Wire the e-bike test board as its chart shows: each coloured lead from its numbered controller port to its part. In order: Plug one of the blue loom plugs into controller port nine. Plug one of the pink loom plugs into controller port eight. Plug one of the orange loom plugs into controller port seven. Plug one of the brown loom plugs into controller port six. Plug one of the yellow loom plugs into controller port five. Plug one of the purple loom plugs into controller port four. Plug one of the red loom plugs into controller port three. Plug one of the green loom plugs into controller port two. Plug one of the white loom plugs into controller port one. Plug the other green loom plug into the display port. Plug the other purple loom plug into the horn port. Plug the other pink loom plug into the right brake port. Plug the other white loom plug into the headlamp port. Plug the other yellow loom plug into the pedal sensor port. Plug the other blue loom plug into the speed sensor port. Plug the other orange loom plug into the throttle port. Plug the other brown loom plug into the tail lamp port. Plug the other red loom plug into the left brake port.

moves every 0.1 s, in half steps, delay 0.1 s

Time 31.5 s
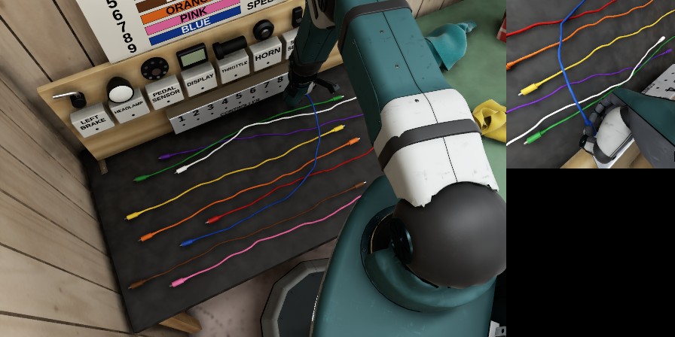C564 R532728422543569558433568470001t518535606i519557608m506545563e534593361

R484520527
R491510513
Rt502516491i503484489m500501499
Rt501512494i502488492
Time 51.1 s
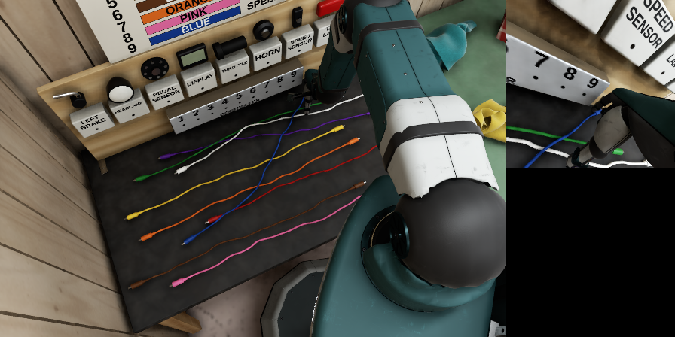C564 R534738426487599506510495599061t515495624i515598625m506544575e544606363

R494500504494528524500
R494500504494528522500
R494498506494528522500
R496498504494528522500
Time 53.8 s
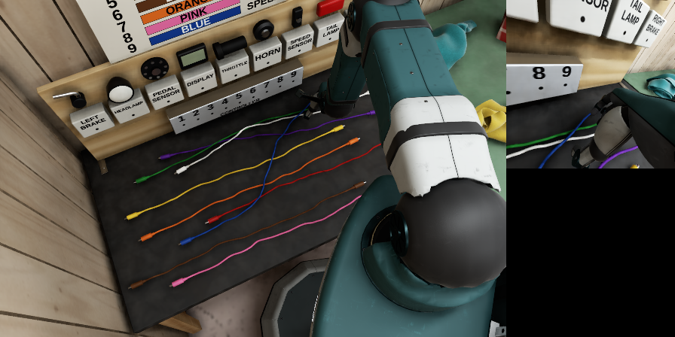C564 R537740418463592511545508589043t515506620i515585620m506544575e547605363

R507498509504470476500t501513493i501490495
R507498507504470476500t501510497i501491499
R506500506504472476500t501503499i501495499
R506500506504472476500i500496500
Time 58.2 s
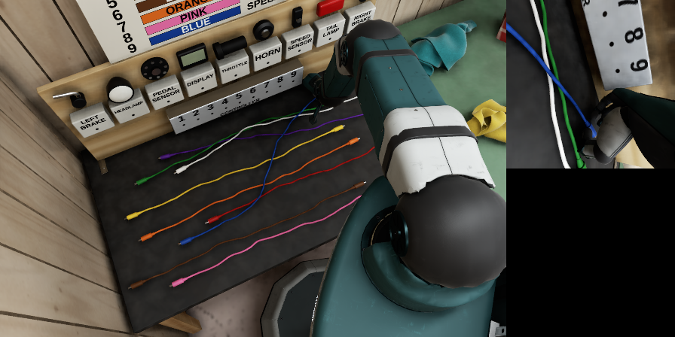C564 R547748436540588527443500582010t517529606i518565608m507543574e547621360

R500504500
Rt500505500i500496501
hold
Ri500496501
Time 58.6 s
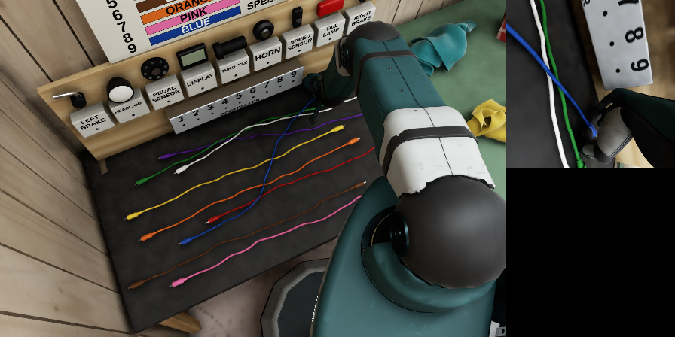C564 R547748436539588527443500582007t517531606i518563607m507543574e547622360

Ri500495500
hold
Rt500501500i500495500
Rt501501498i501497498
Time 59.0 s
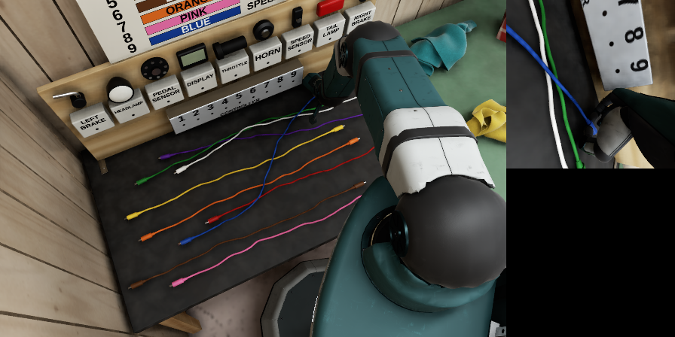C564 R547748436539588527443500582002t517534607i518559608m507543574e547622360

Rt502509495i502491495m500500497
Rt502516490i503485490
Rt502517490i503484490m500500497
Rt501518490i503483490m500500497
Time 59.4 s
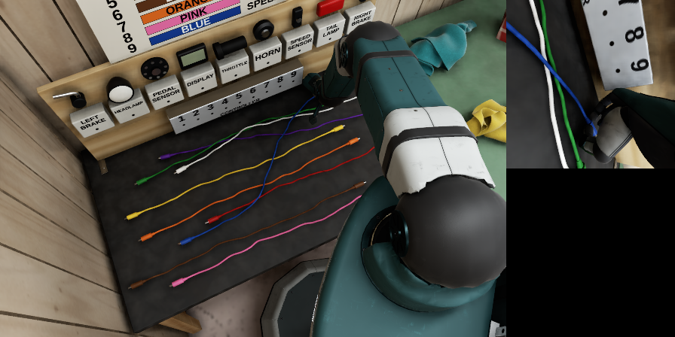C564 R547748436539588527443500582000t518535605i519558607m507544571e547622360

R500502496i503483490m500500497
R500498498m500500497
R502490498m500500497
R502480500t502516491i504484490m500500497
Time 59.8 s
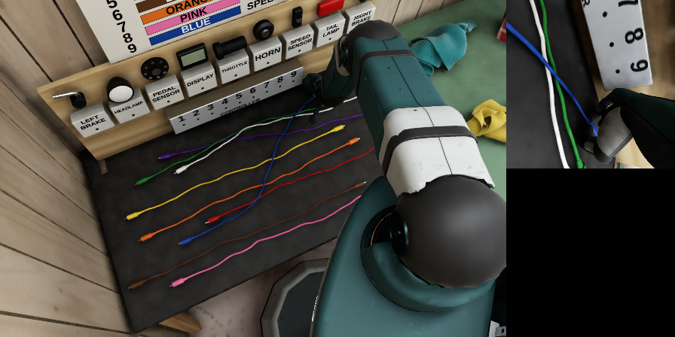C564 R547748436539588527443500582000t518536606i518558608m507544568e547621360

R500470500t502512493i503487492m500500497
R500468500t501508496i502491495m500500497
R500476500t501507496i502492495m500500497
Rm500501498
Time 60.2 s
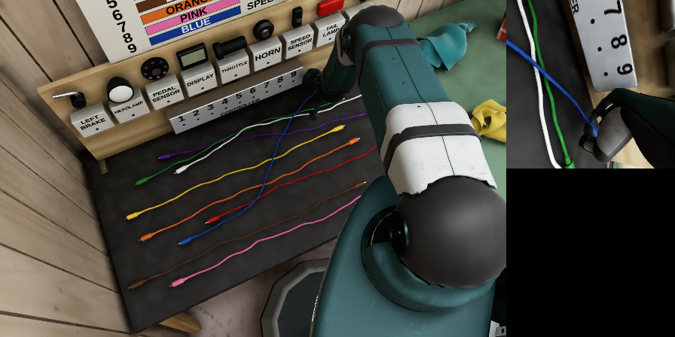C564 R547743436539588527443500582000t518535606i518557608m507544565e547616361

hold
hold
hold
R506482478496494494500
R510466455493488487500
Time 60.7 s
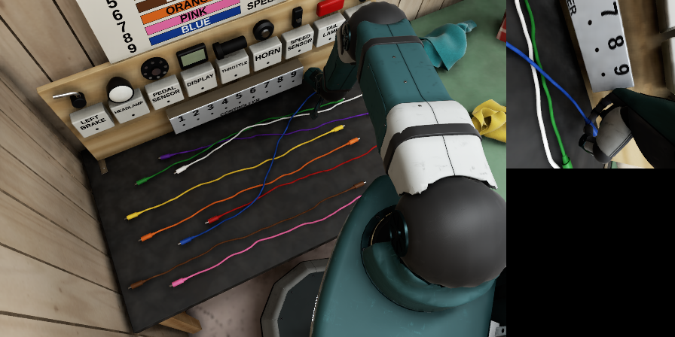C564 R547742436539588527443500582001t518535606i519557608m507545563e547614362

R511454441489480481500t500509496i501491495
R509456439488476477500t500511495i501489494
R504460448486474477500t501512493i502488492
R499470460486472479500t501514492i503486491
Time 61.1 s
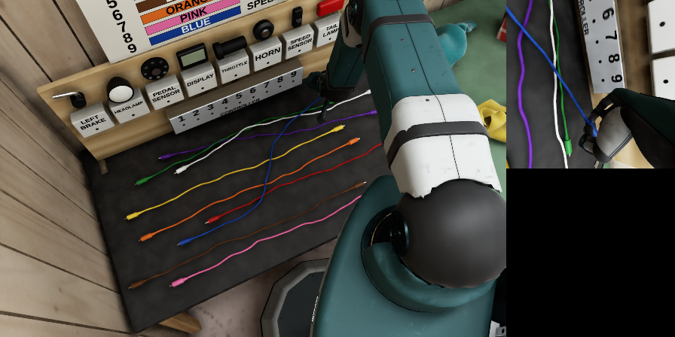C564 R549733425547584527434512574001t518535606i518557608m507545563e547600363

R494476469486472479500t501516491i503484490
R492482475486470479500t501515491i503485490
R491486483485470481500t501512493i502488492m500501499
R489490489487470483500t500508496i501491495
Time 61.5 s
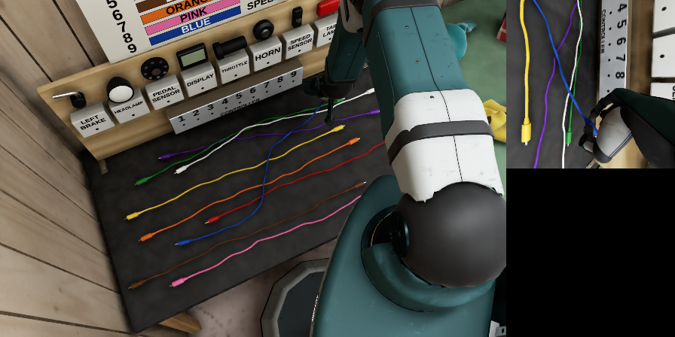C564 R548728418553579530423530557000t518536606i519557608m507545563e545592363

R485494491487470483500t500507497i501492496
R483494493487470483500
R484496497487470483500i502492495
R482498501487468485500
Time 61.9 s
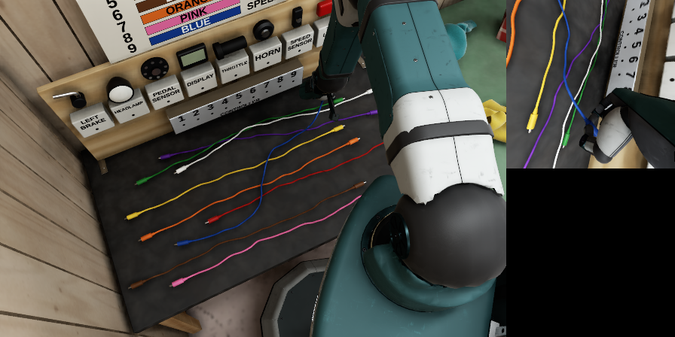C564 R545726416556575535418544536001t518535606i518557608m507546562e542589362

R480500502487468485500
R480500502487468485500
R482500503489468487500
R482500503489468487500
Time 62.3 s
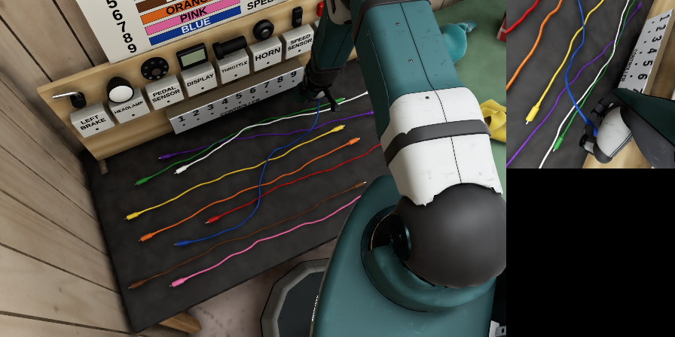C564 R542726417556573540418555515001t518535606i519557608m507546562e539589362

R480502504487468487500
R477504508487466487500
R477506512489466489500
R475510516489468489500t501508496i501491494m500500501
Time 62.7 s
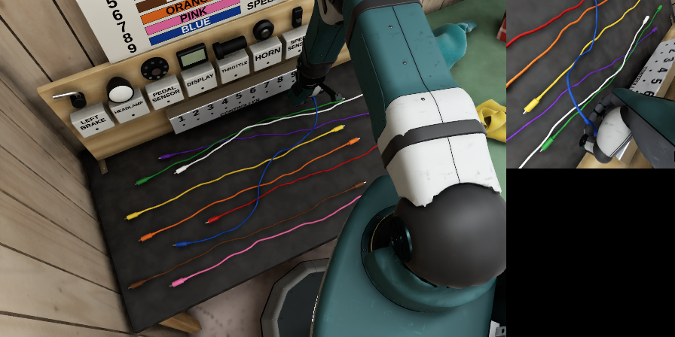C564 R537726418552571547423563491001t518535606i519557608m507546562e537590362

R474518524491474493500t501510495i501489493
R475522532492480495500t502512494i502488492
R480524530496490498500t502514492i503486490
R486520527t502516491i504485489
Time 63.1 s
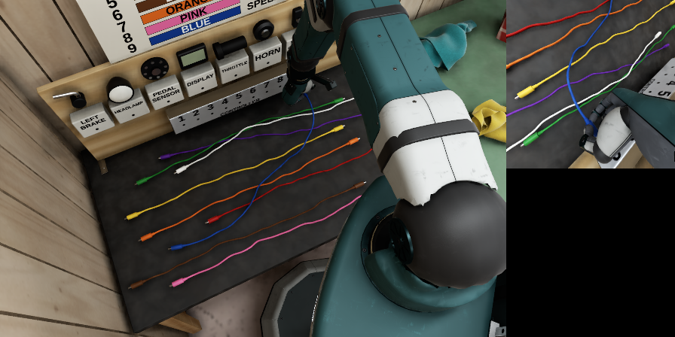C564 R532730423546572552432566469001t518535606i518557608m507546563e534597362

R491512515t502517490i504483488
Rt501516491i503484489
Rt501511494i503488492m500500499
Rt500507497i502492495
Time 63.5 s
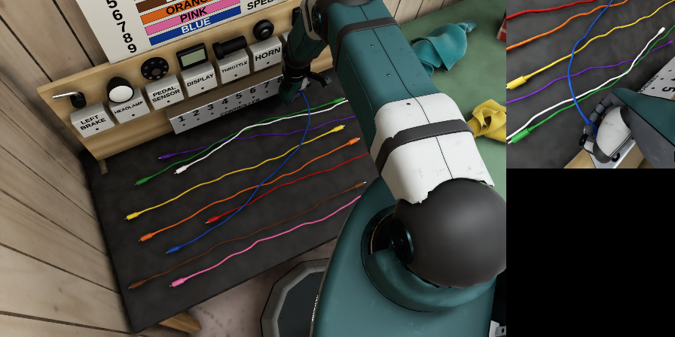C564 R529733427545572553432566468000t518536606i519557608m507546563e533603361

R500500500500498500500
hold
R500498504t500507497
R497496508
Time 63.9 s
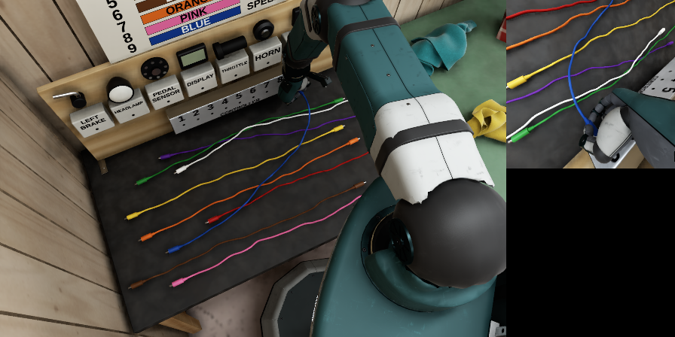C564 R529733427545572553433566468001t518535606i519557608m507546562e533603361

R495496510498498500500
R495500510
R495504510
R495508508
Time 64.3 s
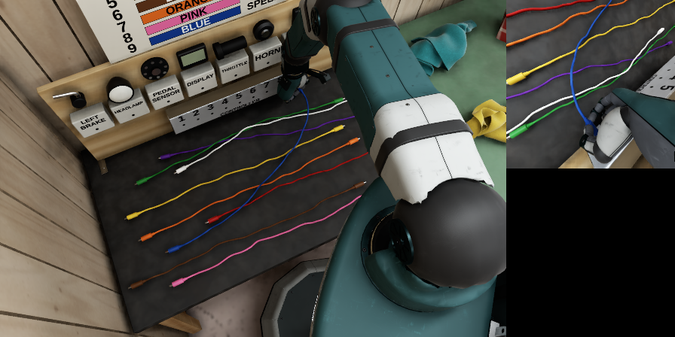C564 R529732429545572553433566466001t518535606i520557608m507546562e533604361

R496510506
R498508506
R498506504
R498502506i501491494m500500501
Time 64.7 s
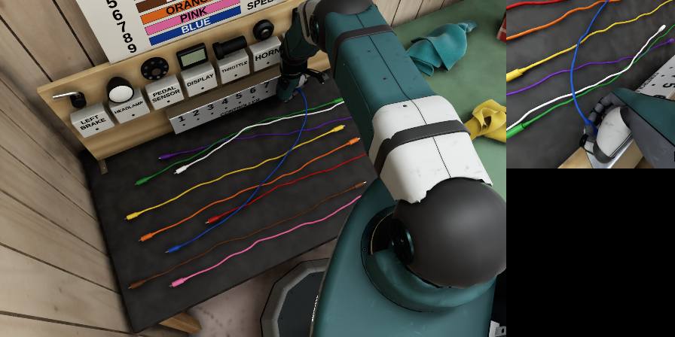C564 R528734430545572553433566466001t518535606i520557608m507546562e533607361

R498498506t501510495i501490493
R495494508502502500500t501512494i501488492
R495492510t501514493i502486491
R495492510t501515492i502485489
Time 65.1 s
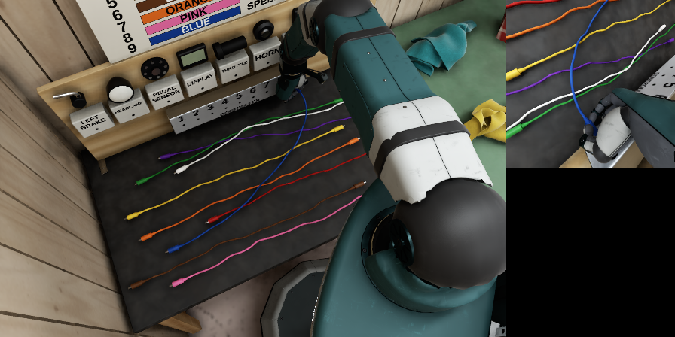C564 R528734430545572553433566466001t518536606i519557607m507545563e533608361

Rt501517491i501483488
hold
hold
hold
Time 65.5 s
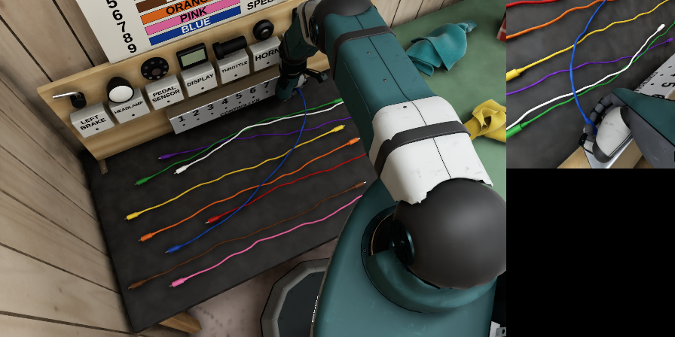C564 R527734430545572553433566467000t519536605i519557607m507546563e533607361

R500494504
R502494498502502500500
R505498490
R507498487
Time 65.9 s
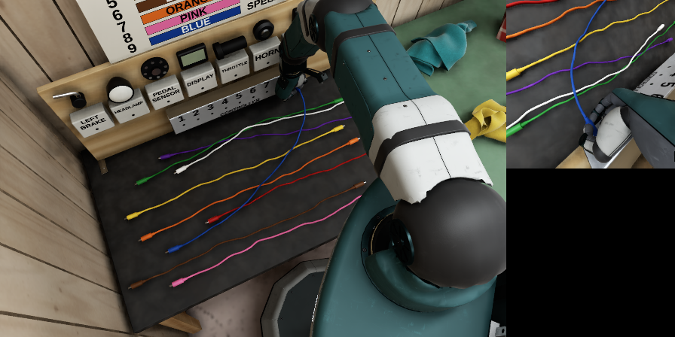C564 R527733430545572553432566467000t519536606i519557608m507546563e533606361

Rt501515492i503484489
Rt500511495i502488492m500500499
Rt500506497i502491494
Ri500492494
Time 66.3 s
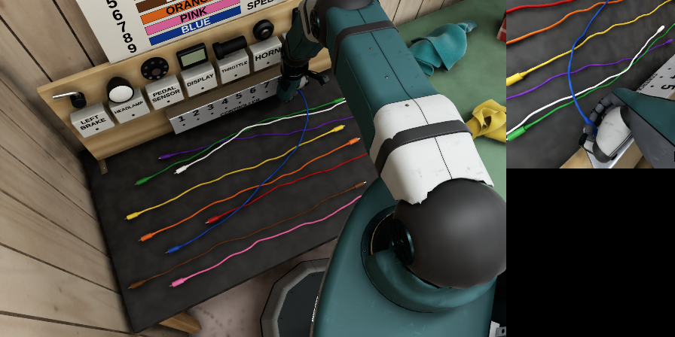C564 R528733428545572553432566468000t519536606i520557608m507546563e533605361

hold
hold
hold
hold
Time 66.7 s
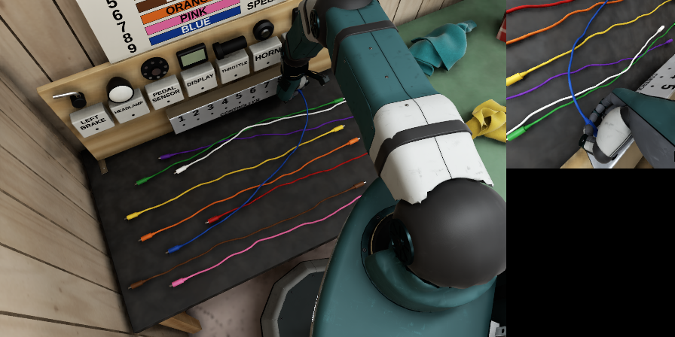C564 R528733428545572553432566468001t518535606i519557607m507546562e533605361

hold
R502500498496496498500
R504498498490488495500
R504500502488488495500
R499502508
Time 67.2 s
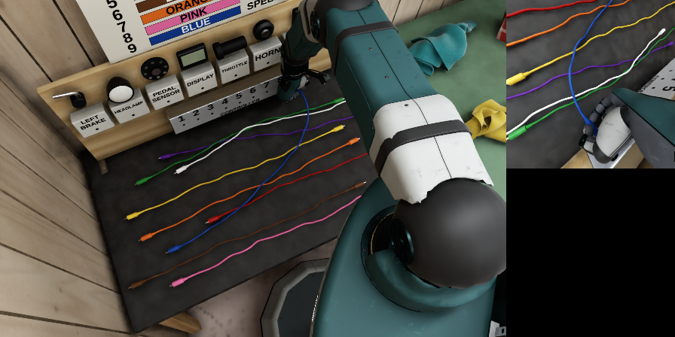C564 R529733428544573552435566463001t518535606i519557607m507546562e533605361

R497506508
R498508506
R498508506
R498506504
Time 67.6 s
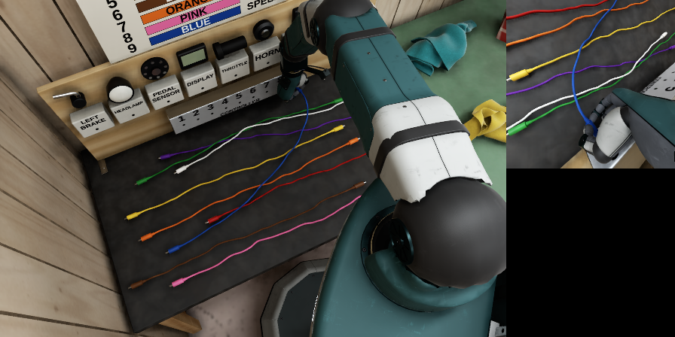C564 R529734430544574551436566460001t518535606i519557607m507545562e533609361

R498504502
R496498502502502500500
R494492504504504502500
R494490506504504502500
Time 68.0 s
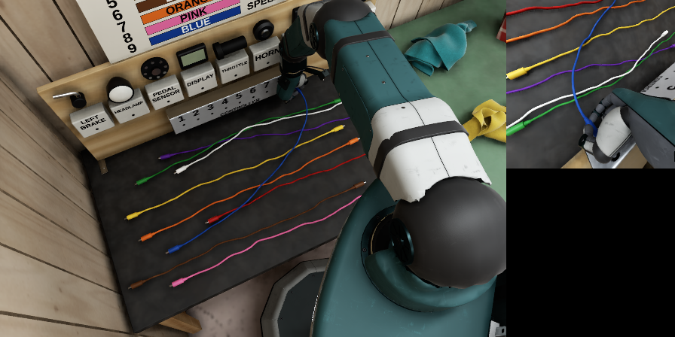C564 R528735430544574551436566460001t519535606i519557607m507545562e533610361

R494490506504504502500t500509497i502490494m500500501
Rt500511496i503488493
R498494506t500513494i503486491
Rt500514493i503485490
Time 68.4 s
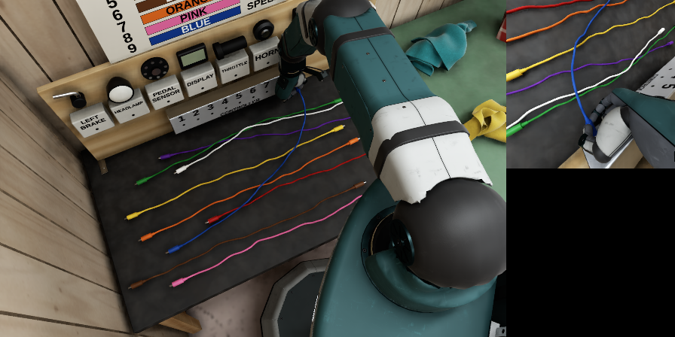C564 R527733430545573552434566463001t519535606i518557607m507545563e532608361

Rt500516491i504483488
Rt501517490i504483487
Rt500517490
hold
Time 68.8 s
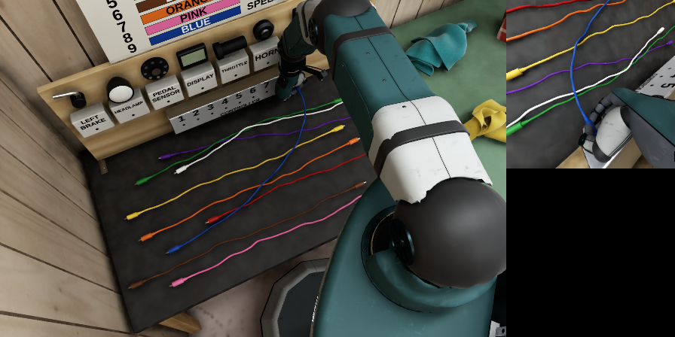C564 R527733430544573552434566464000t519536606i519557607m507546563e532608361

hold
hold
R500496506
R499496510
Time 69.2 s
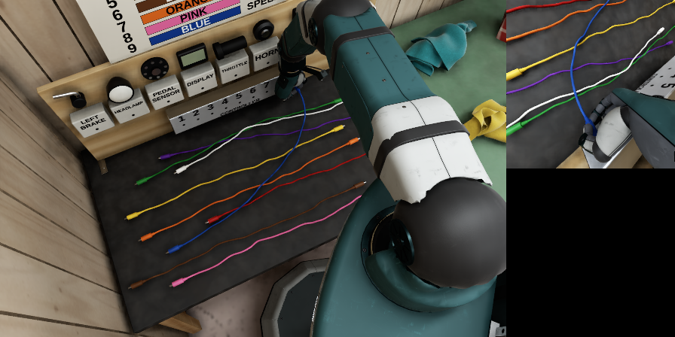C564 R527733430544573552434566464000t519536606i519557607m507546563e532608361

R497496514
R495496516
R493494517
R492494519
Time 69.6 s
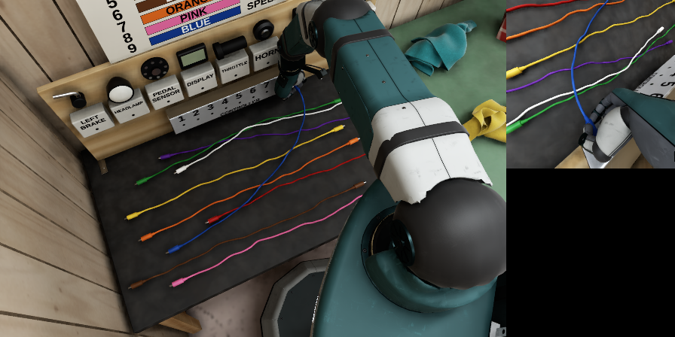C564 R527733431545573551434566463000t520536605i519557607m507546563e532609361

hold
R495494518
hold
hold
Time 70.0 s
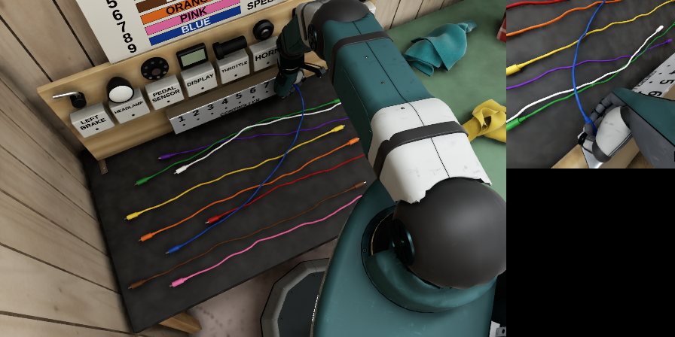C564 R526733432544573551434566463000t520536605i519557607m507546563e532610360

R497496508t499516491i504482487
R500498504
hold
Rt499512494i503486491
